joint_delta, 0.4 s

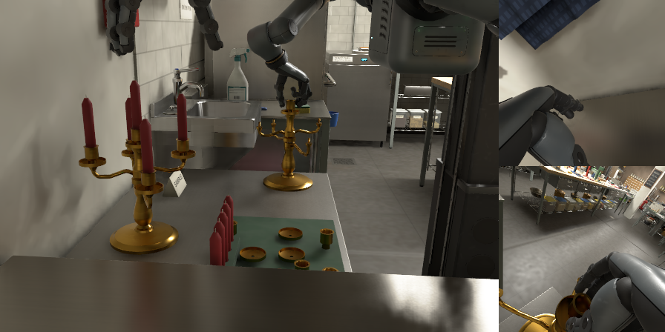R joints 65 90 -87 141 96 -101 -132, 311 -331 1060, 6 -19 -98, -93 -36 1, 33, tips 17 22 123, 26 72 124, 6 72 124, -13 40 67. L joints -15 76 31 126 57 -91 56, 461 489 1262, 0 0 -100, -82 -58 0, 96, tips 17 13 122, 29 -106 123, 6 -107 125, -18 -107 121. Torso joints 816. Base. Camera 321 1035 1280, 8 -95 -30, -100 -8 1

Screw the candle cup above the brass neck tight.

R500503501501501500499489t501509499i499495500m500495500r500500499 B500500500
